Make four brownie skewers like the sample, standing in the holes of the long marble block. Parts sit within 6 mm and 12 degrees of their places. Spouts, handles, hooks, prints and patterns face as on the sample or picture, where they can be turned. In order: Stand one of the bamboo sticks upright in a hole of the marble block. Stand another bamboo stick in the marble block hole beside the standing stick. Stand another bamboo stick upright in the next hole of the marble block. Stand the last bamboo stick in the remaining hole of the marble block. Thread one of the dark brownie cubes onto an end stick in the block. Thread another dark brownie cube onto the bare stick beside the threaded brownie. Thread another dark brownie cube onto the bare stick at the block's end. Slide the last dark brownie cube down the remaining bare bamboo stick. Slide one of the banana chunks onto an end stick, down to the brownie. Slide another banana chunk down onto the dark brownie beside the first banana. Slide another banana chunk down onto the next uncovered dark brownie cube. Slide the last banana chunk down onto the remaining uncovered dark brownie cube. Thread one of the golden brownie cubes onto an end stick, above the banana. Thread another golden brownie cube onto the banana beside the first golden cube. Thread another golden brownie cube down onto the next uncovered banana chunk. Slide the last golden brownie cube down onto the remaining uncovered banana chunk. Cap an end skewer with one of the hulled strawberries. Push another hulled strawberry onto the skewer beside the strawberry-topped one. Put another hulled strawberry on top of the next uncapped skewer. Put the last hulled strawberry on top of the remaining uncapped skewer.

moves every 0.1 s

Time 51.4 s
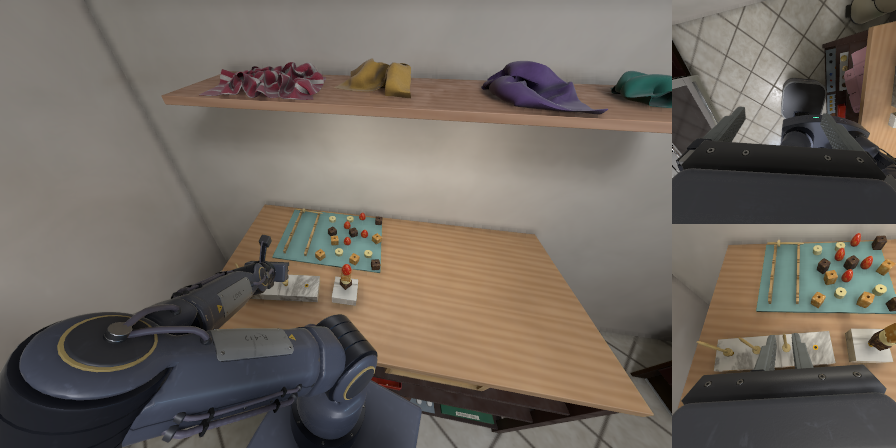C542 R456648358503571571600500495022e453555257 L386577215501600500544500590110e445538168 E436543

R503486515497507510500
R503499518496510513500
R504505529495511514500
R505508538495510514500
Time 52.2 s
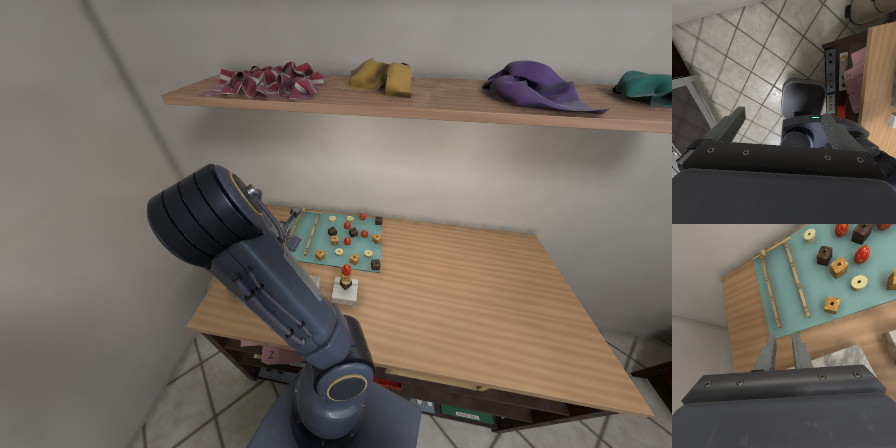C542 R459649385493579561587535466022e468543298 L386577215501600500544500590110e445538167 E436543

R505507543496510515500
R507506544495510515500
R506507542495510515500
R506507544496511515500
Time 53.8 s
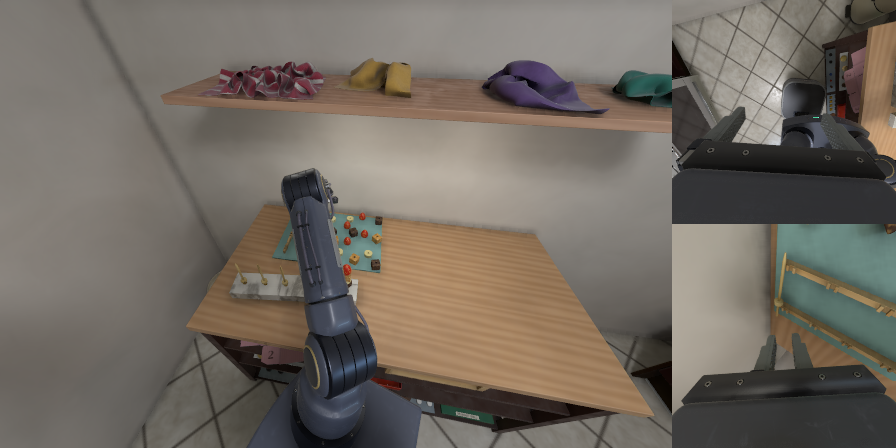C542 R465663449460574554505561421022e485578354 L386577215501600500544500590110e445538167 E436543

R505537535497508512500
R504535527498507510500
R503529519498506508500
R501518510499504506500
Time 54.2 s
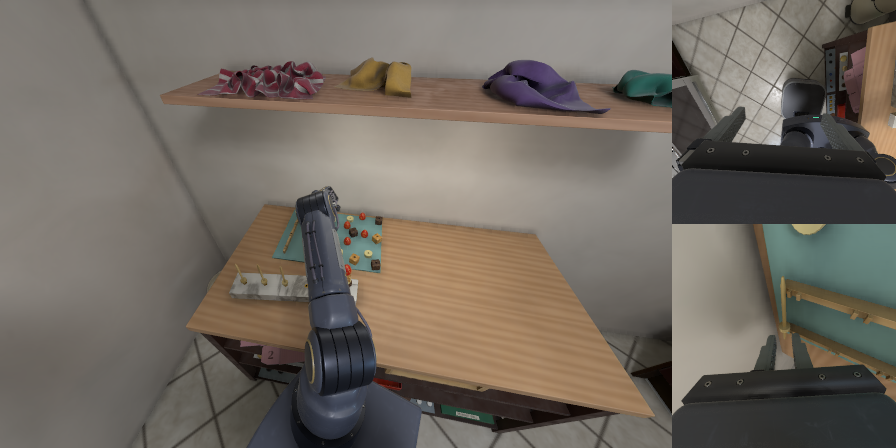C542 R467678462455570555486555418022e489600362 L386577214501600500544500590110e445538167 E436543

R500507504
hold
hold
hold
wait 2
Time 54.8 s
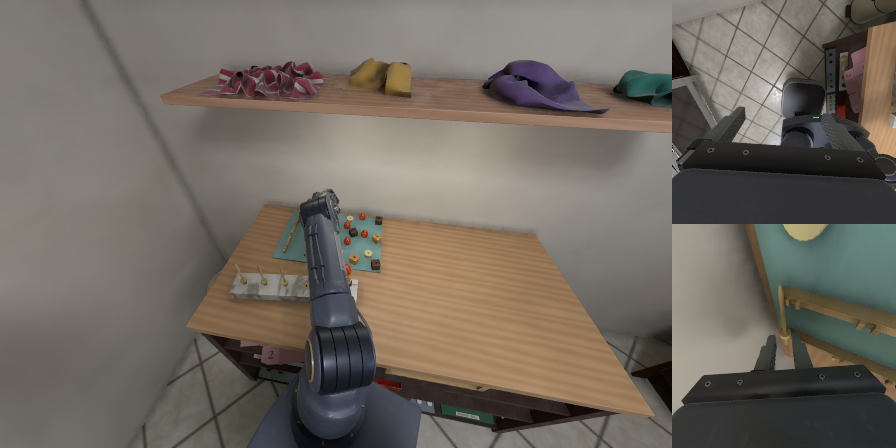C542 R467681465453569556482554418022e490603363 L386577214501600500544500590110e445538167 E436543

R500498498
hold
hold
hold
R501506503500501500500
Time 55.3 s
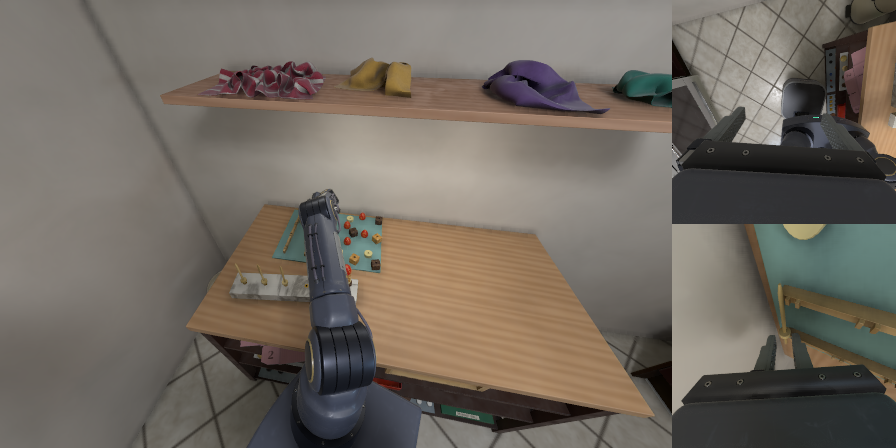C542 R467681464453569556482554418022e490602363 L386577215501600500544500590110e445538167 E436543

R502513507
R503516508
R503513507
R502507504
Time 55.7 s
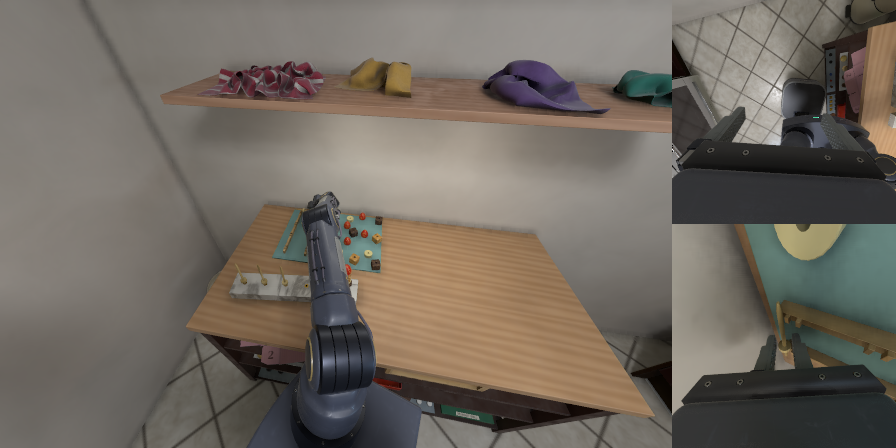C542 R468687468454569556481554418022e491612364 L386577215501600500544500590110e445538167 E436543

hold
hold
R501498499500501500478
hold
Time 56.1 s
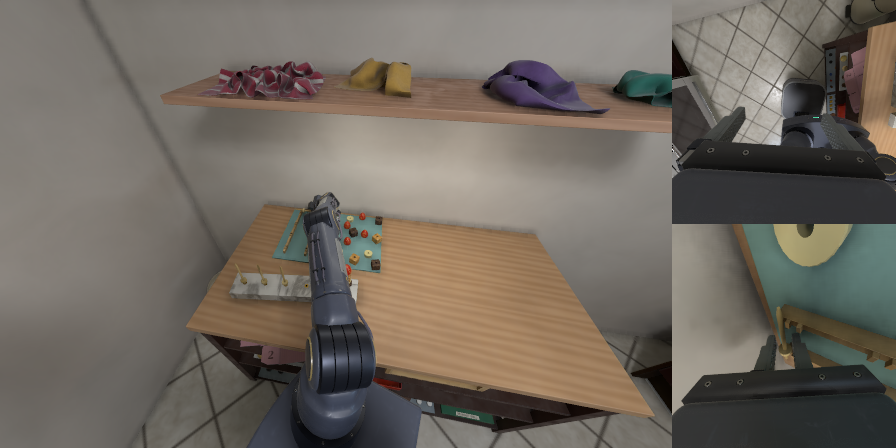C542 R468688468454569556481554418022e492614365 L386577214501600500544500590110e445538167 E436543

hold
hold
hold
hold
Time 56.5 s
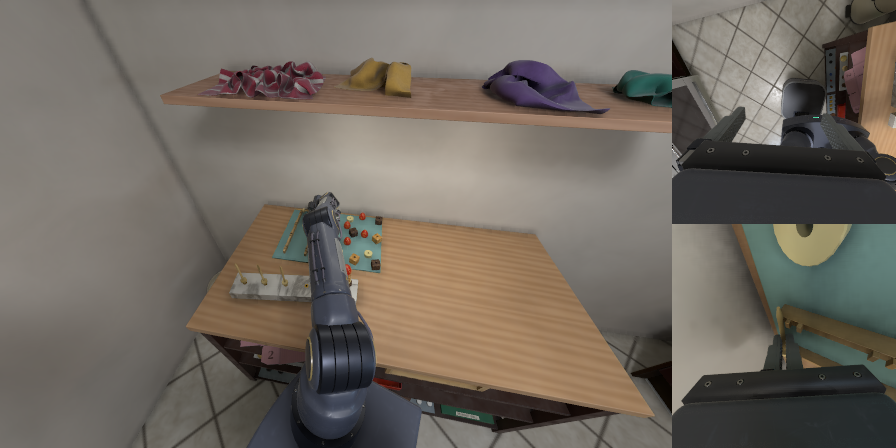C542 R468688468454569556481554418005e492613365 L386577214501600500544500590110e445538167 E436543

R500496498
R500485495
R500474491500499499500
R499471484499495494500
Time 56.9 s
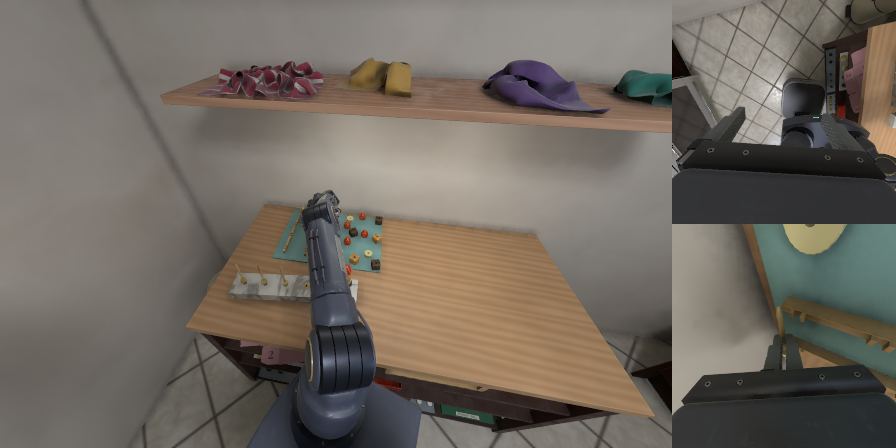C542 R468683467454569556481554418005e491607364 L386577214501600500544500590110e445538167 E436543

R498478476496491490500
R498481470495488487500
R498483467495487486500e482469487
R498483465495488486500e479470485
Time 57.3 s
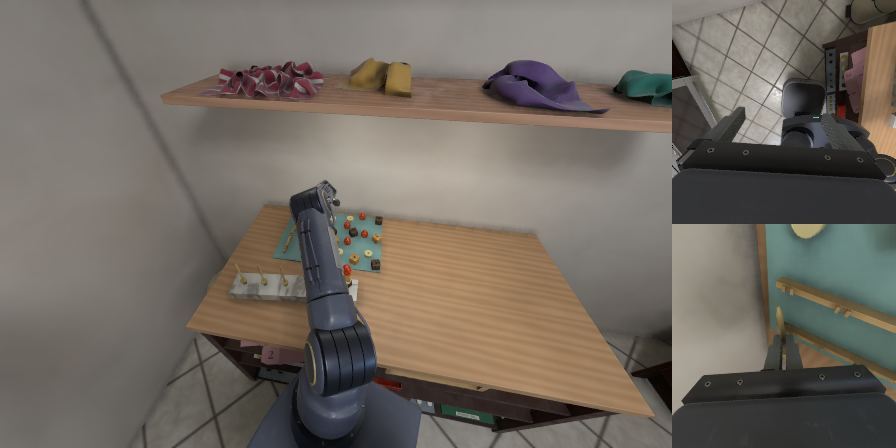C542 R467674456459579545504551414005e485592359 L386577215501600500544500590110e445538167 E436543

R498483464495488486500
R498482464497487485500
R498483465499487485500
R498483465499488485500
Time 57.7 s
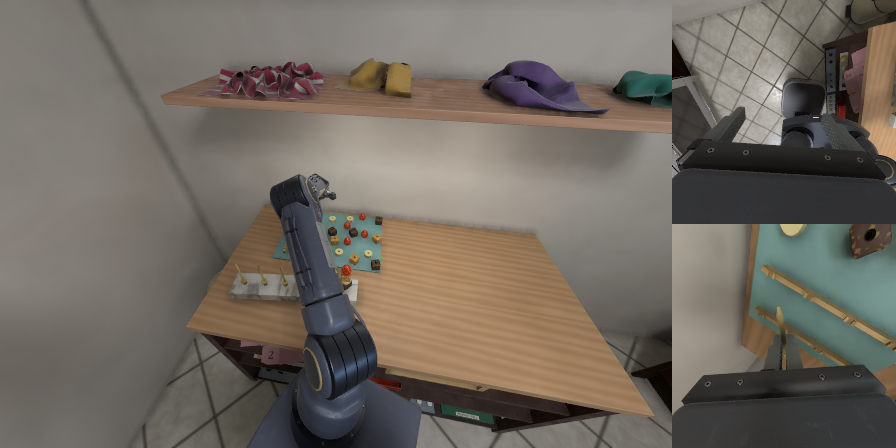C542 R466668443468588536526545415005e477579351 L386577215501600500544500590110e445538167 E436543

R498482464499488484500
R499482465501487484500
R498483465502487485500
R498483465503488486500
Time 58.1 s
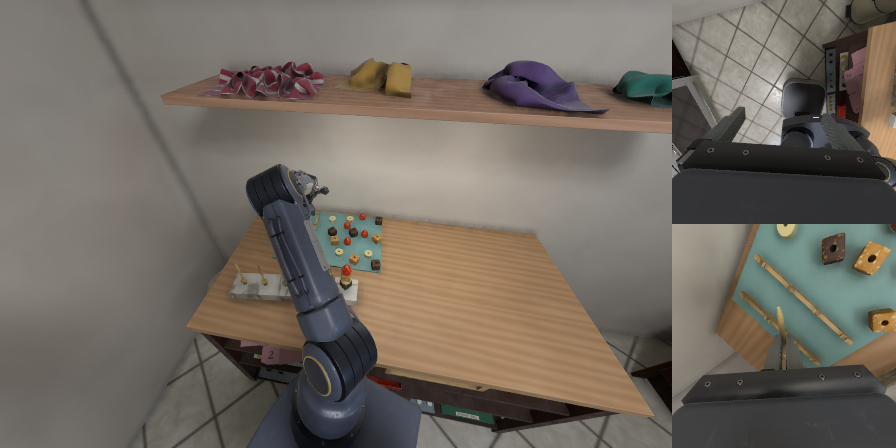C542 R465660426484593533554536424005e471566340 L386577215501600500544500590110e445538167 E436543

R498482465504488486500
R498482466504488485500
R498482465505487485500
R498483466506488486500e486482460
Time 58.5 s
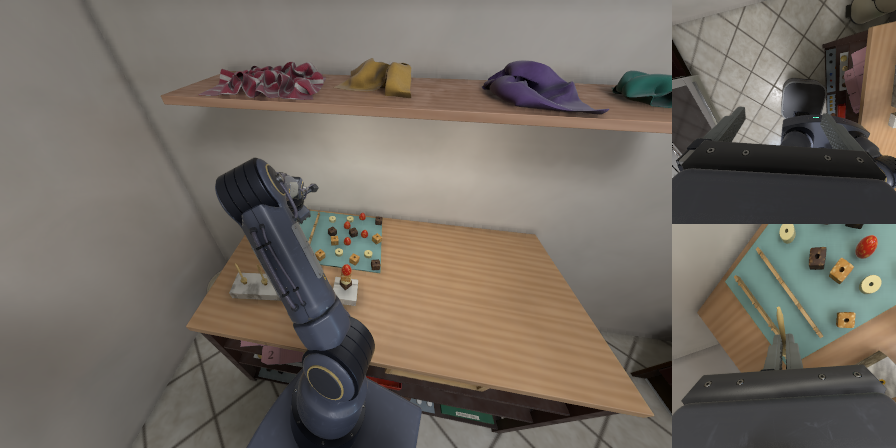C542 R464653412497593537573527437005e466556324 L386577215501600500544500590110e445538167 E436543

R498482466507488487500e487483458
R498483469508488488500e488486458
R498485471509488488500
R498487470510488489500
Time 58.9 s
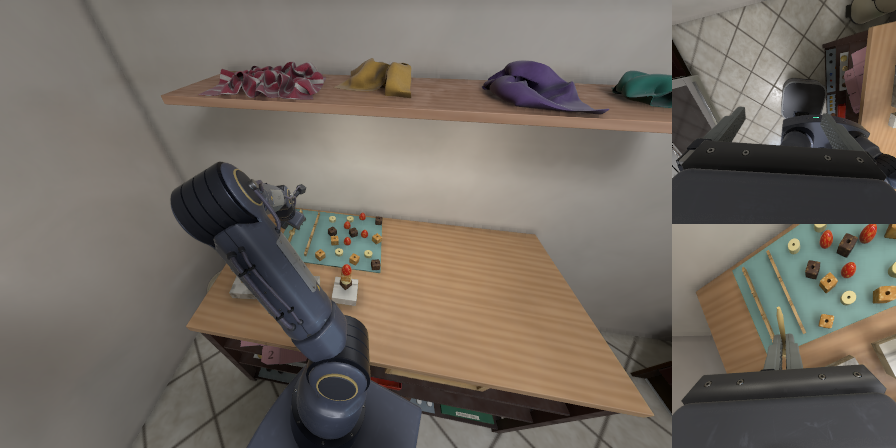C542 R463646399506587548587519455005e462549307 L386577215501600500544500590110e445538167 E436543

R498487469510488490500
R499487468511488491500
R498487469512488491500
R497488468513488492500
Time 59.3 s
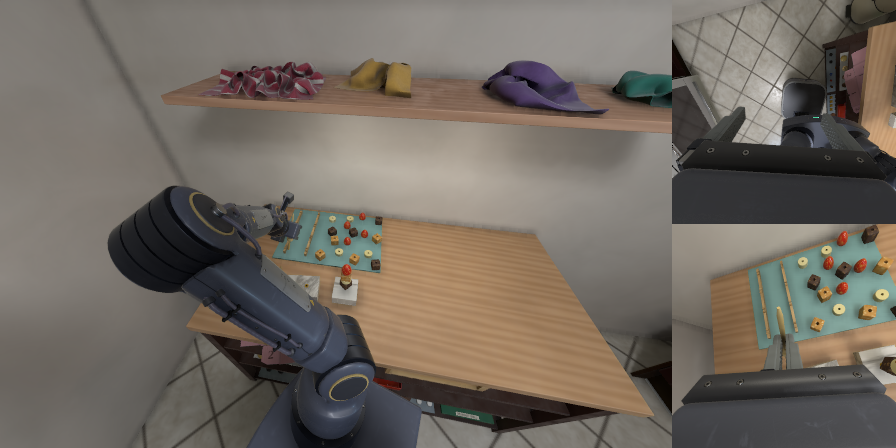C542 R462641385507577563596512475005e459547287 L386577215501600500544500590110e445538167 E436543

R497487465513488492500
R497486462513488493500
R497486461512489493500
R498488466510491494500
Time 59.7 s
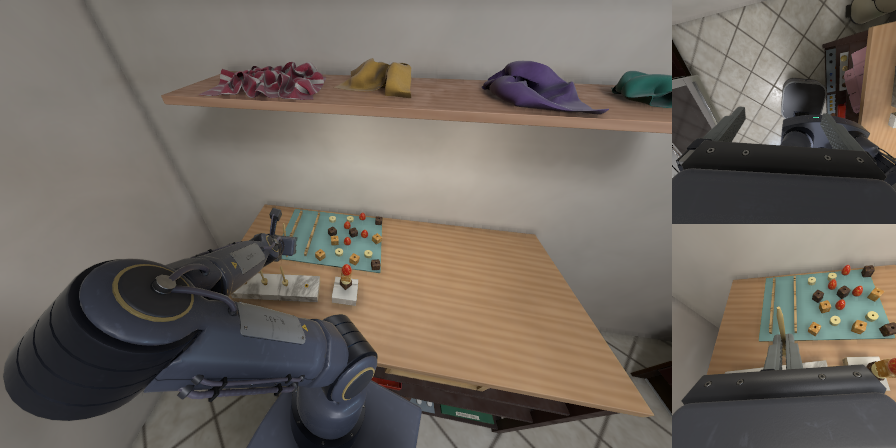C542 R460635370502563578600504494005e458550263 L386577215501600500544500590110e445538167 E436543

R499491474507493495500
R500496487504496498500
R501499496
hold
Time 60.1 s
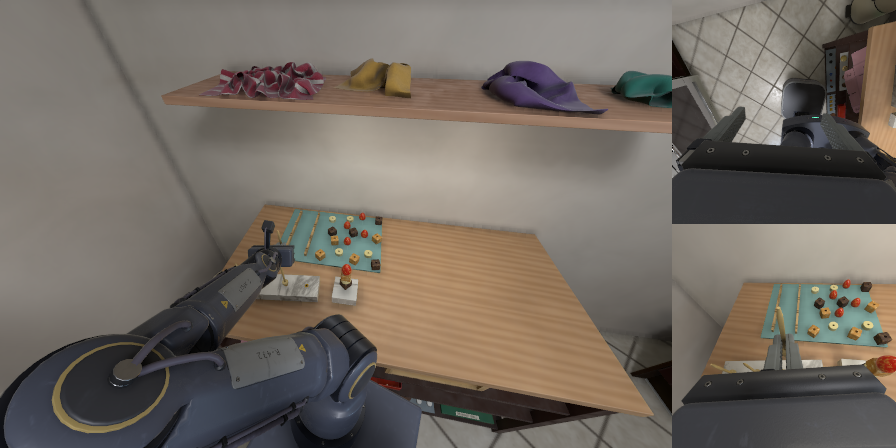C542 R460633362499557582600500501005e460553251 L386577215501600500544500590110e445538168 E436543

hold
hold
hold
R502500501
R502501501
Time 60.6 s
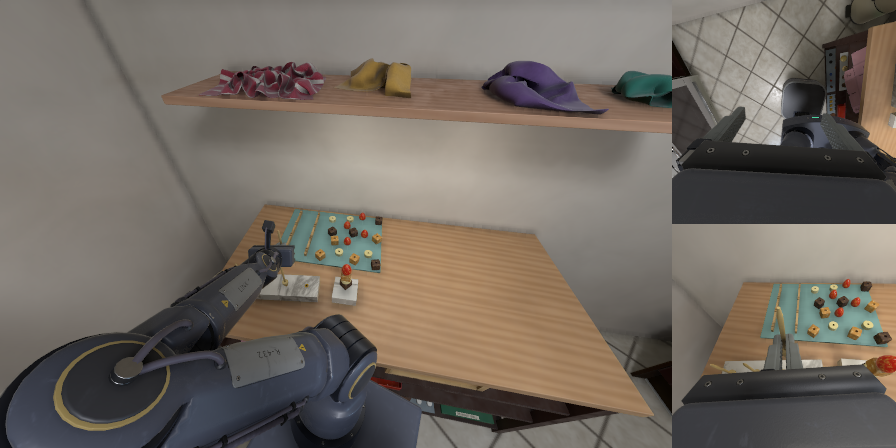C542 R460633363499557582600500501005e460553252 L386577215501600500544500590110e445538168 E436543

hold
hold
hold
B496499501
B484497502
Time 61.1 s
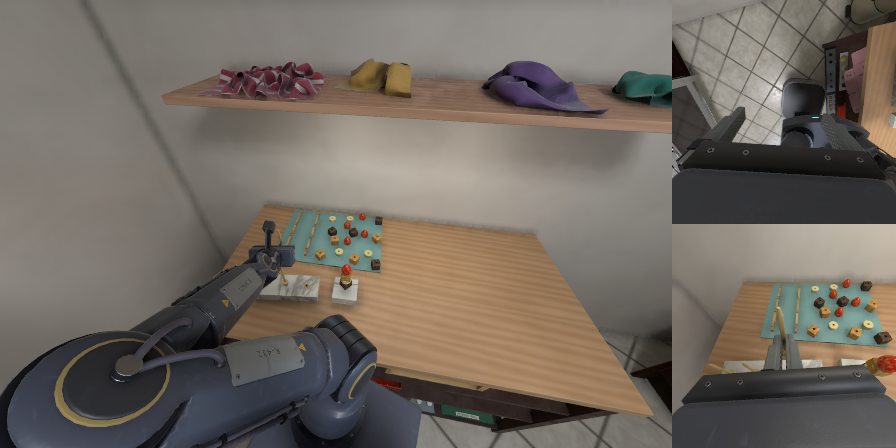C542 R460633363499557582600500501005e460553252 L386577215501600500544500590110e446538167 E436543

B469494504
R506498499500500500500 B463493505
B468494505
B482497503
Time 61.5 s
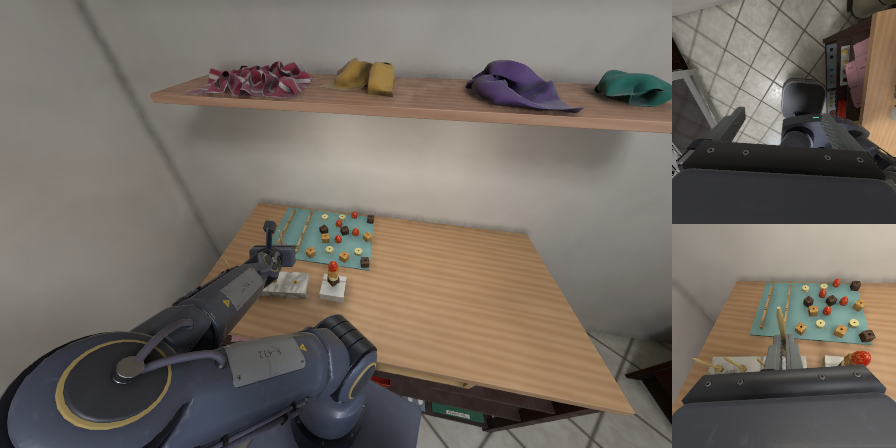C542 R460633363499557582600500501005e458553252 L386576215500600500544500590110e444538168 E436543

hold
hold
hold
hold
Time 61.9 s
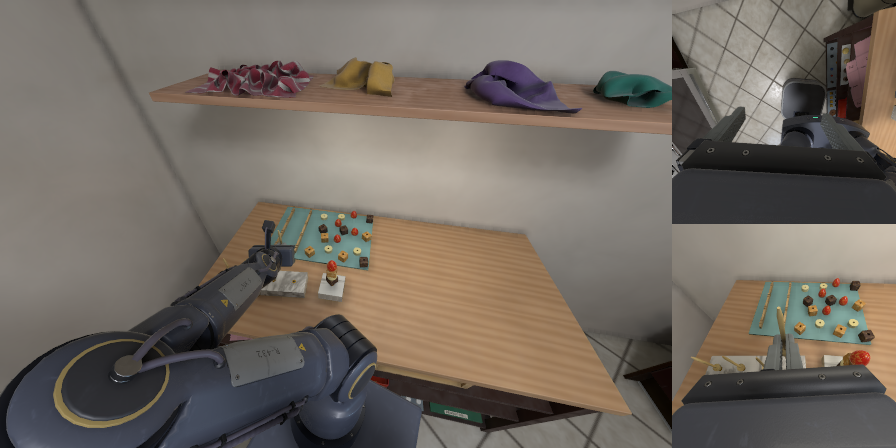C542 R460633363500557582600500501005e460553252 L386577215501600500544500590110e445538167 E436543

hold
hold
hold
R502510501
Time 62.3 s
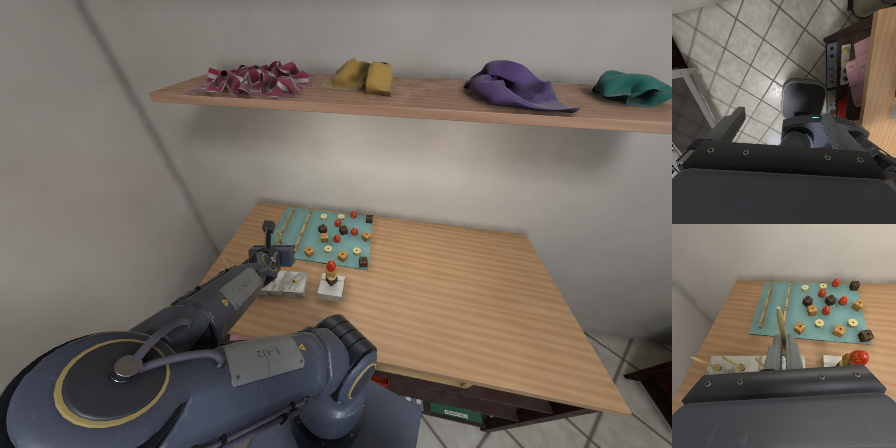C542 R460633363500557582600500501005e459553252 L386577215501600500544500590110e445538167 E436543

R503523501
R503534502500501500500 L502499500
R504541503
R505546503
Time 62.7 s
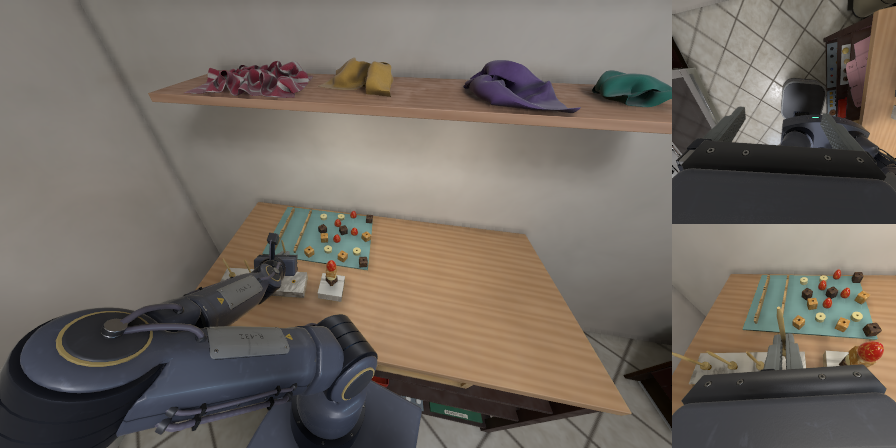C542 R461647364501557582600499499005e448559261 L386577215501600500544500590110e445538167 E436543

R504543503499500501500
R504535502
R503525501499501500500
R502513500
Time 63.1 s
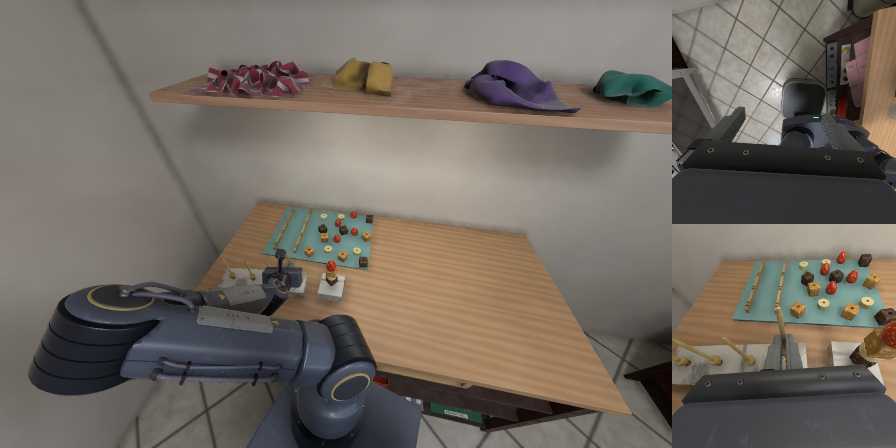C542 R463662365501557582600500498005e436569273 L386577215501600500544500590110e445538167 E436543

hold
hold
hold
R501500500
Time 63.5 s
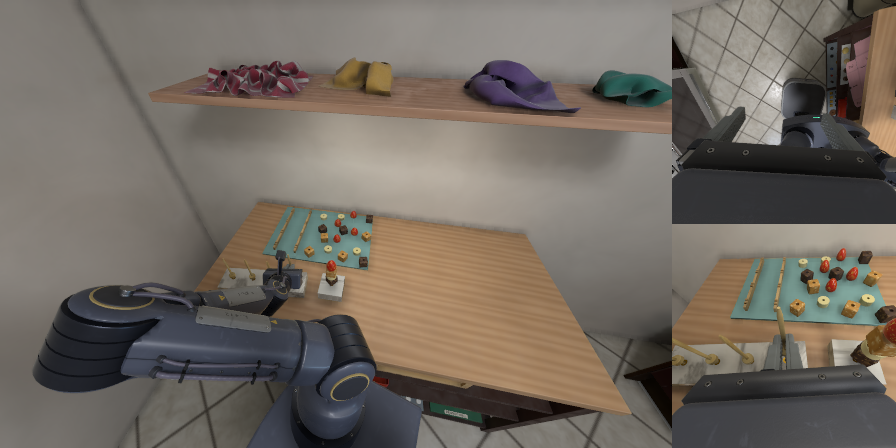C542 R463663365502558582600500498005e435570273 L386577215501600500544500590110e445538167 E436543

R500502500
R500504500
R500506500
R501507500
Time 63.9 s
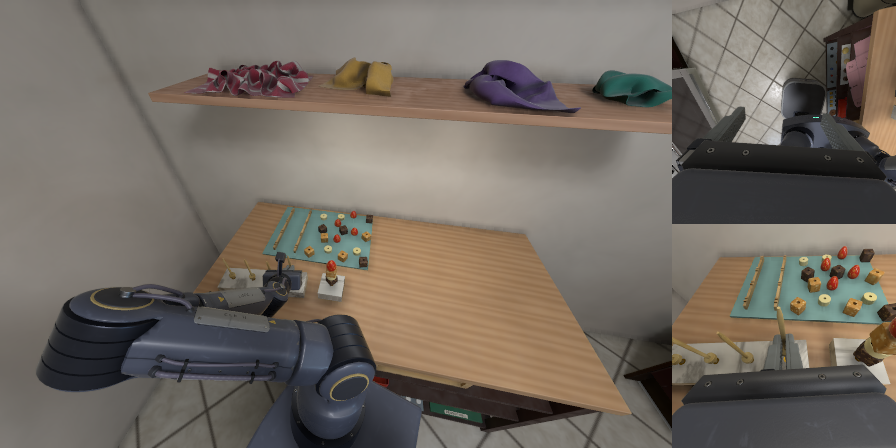C542 R462665365502557582600500498005e434572274 L386577215501600500544500590110e445538167 E436543

R501511501
R501518501
R501520500
R501515499
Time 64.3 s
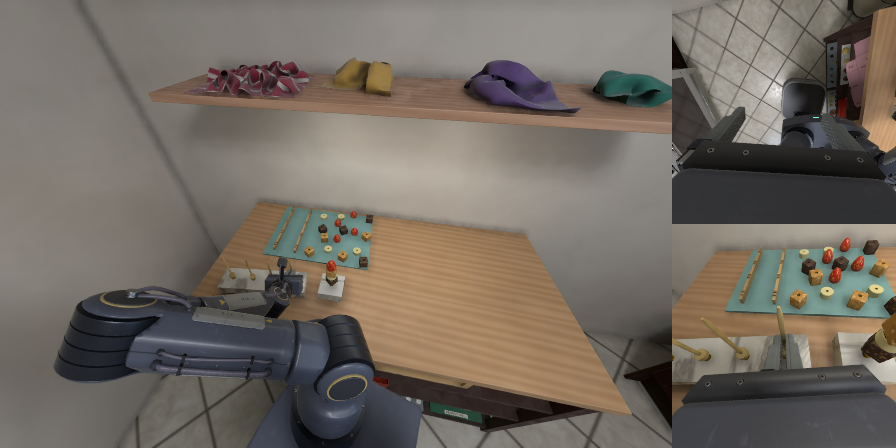C542 R462672365502557582600500498005e430579277 L386577215501600500544500590110e445538167 E436543

R501508499e495512501
R501503500
R501501500
hold
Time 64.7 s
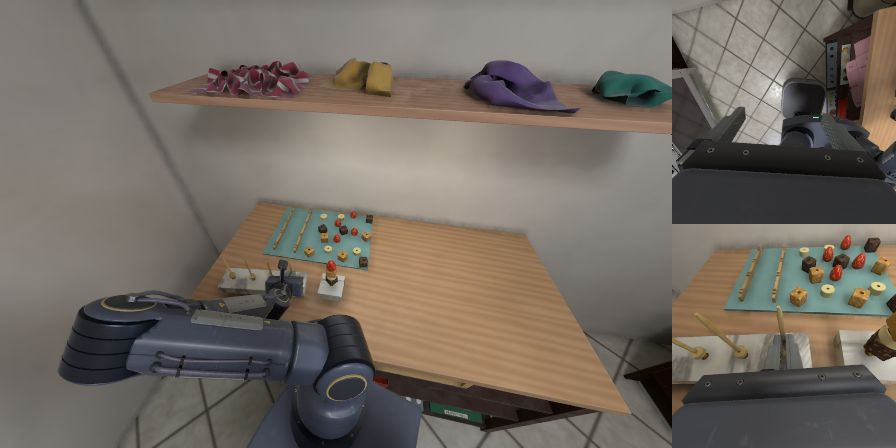C542 R462674365502557582600500498005e428582277 L386577215501600500544500590110e445538167 E436543

hold
hold
hold
hold
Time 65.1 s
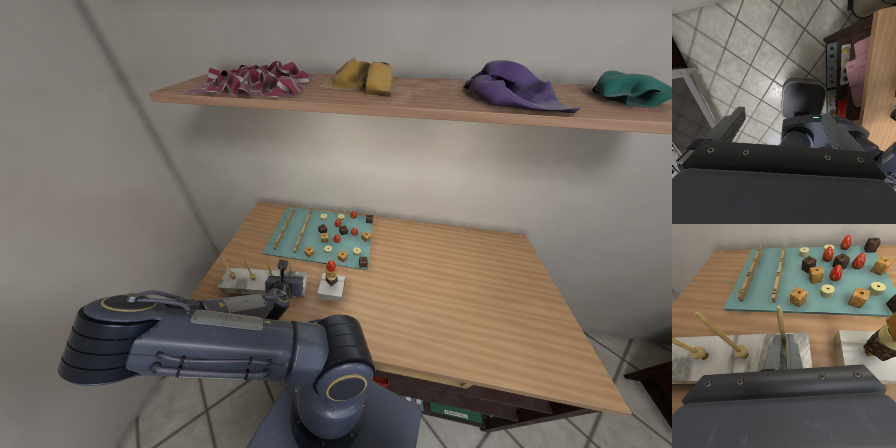C542 R462674365502557582600500498005e428582277 L386577215501600500544500590110e445538167 E436543

hold
hold
hold
hold
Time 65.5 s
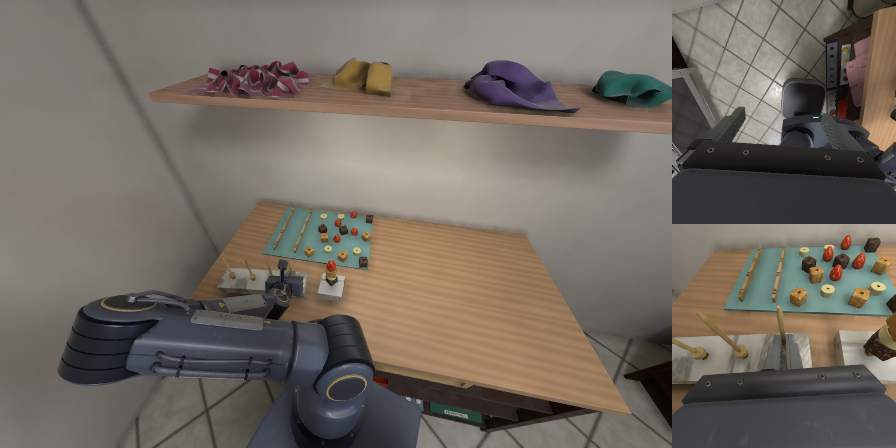C542 R462674365502557582600500498005e428582277 L386577215501600500544500590110e445538167 E436543

hold
hold
hold
hold
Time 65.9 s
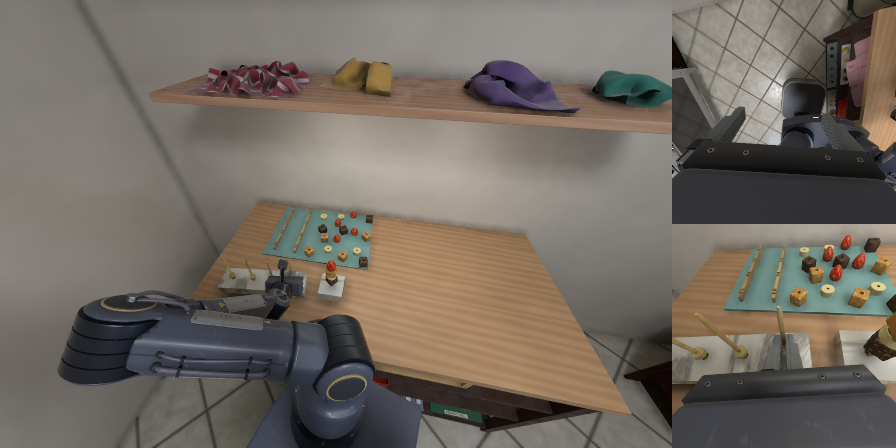C542 R462674365502557582600500498005e428582277 L386577215501600500544500590110e445538167 E436543

hold
R501500500500500500500
hold
hold
